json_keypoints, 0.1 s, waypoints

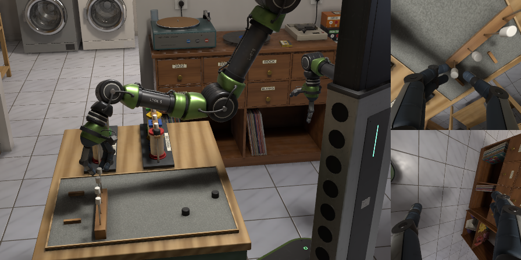R 384 -302 820, 50 -14 -86, 83 -22 51, 126, tips 0 -75 146, 12 74 147, -12 74 147. L 261 765 953, 0 0 -100, -21 98 0, 26, tips 0 22 145, 12 -21 147, -12 -21 147. Base. Camera -963 1337 1717, 71 -55 -44, -62 -79 -1
{"right": {"points": [324.6, -286.0, 923.2, 323.6, -286.2, 782.7, 444.7, -318.3, 857.8], "thumb": [0.0, -74.9, 145.6], "index": [11.5, 73.7, 146.7], "middle": [-11.5, 73.7, 146.7]}, "left": {"points": [260.9, 764.9, 1073.2, 255.7, 787.0, 953.2, 265.5, 742.2, 953.3], "thumb": [0.0, 22.0, 145.4], "index": [11.5, -21.0, 146.6], "middle": [-11.5, -21.0, 146.6]}, "base": [0.0, 0.0, 0.000]}

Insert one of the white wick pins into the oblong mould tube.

{"right": {"points": [324.3, -287.2, 923.2, 323.1, -287.2, 782.7, 444.4, -319.0, 857.7], "index": [11.5, 73.6, 146.8], "middle": [-11.5, 73.6, 146.8]}, "left": {"points": [260.9, 764.7, 1070.5, 257.9, 778.9, 950.5, 263.7, 750.8, 950.5], "thumb": [0.0, 12.7, 145.4], "index": [11.5, -11.9, 146.6], "middle": [-11.5, -11.8, 146.6]}, "base": [0.1, 0.2, 0.000]}
